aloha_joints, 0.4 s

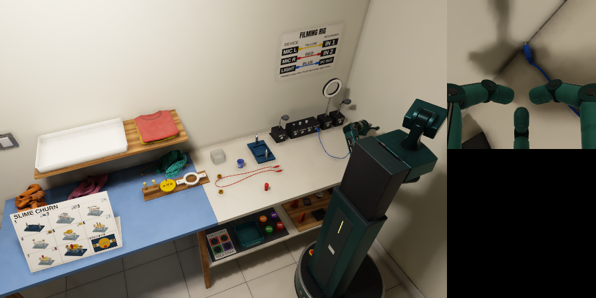R joints -74 39 76 -65 -70 -123, 408 520 871, 59 14 -79, -77 -18 -61, 21, tips 0 -19 137, 16 9 136, -16 9 137. Torso joints 536. Base. Camera -987 -592 2196, 26 69 -68, 93 -37 -2
[-1.292, 0.688, 1.331, -1.132, -1.229, -2.155, 0.14, 0.000, -0.019, 0.137, 0.016, 0.009, 0.136, -0.016, 0.009, 0.137, 0.536, 0.000, 0.000, 0.000]

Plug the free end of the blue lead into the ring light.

[-1.238, 0.656, 1.298, -1.126, -1.156, -2.116, 0.14, 0.000, -0.018, 0.137, 0.017, 0.010, 0.136, -0.017, 0.009, 0.137, 0.536, 0.000, 0.000, 0.000]
